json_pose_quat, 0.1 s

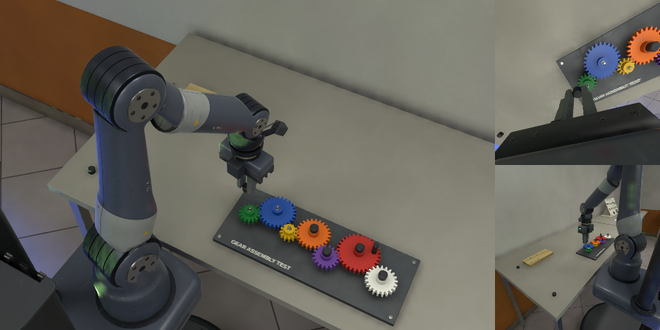R 363 -92 111, 1 0 -100, -18 -98 -1, 18. Base. Camera -330 -480 1177, 54 30 -78, 49 -87 0
{"arm": {"position": [0.363, -0.092, 0.111], "rotation": [0.003, -0.996, 0.089, -0.004], "gripper": 0.018}, "base": [0.000, 0.000, 0.000]}

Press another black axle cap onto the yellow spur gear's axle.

{"arm": {"position": [0.354, -0.146, 0.106], "rotation": [-0.001, -0.994, 0.106, -0.007], "gripper": 0.000}}
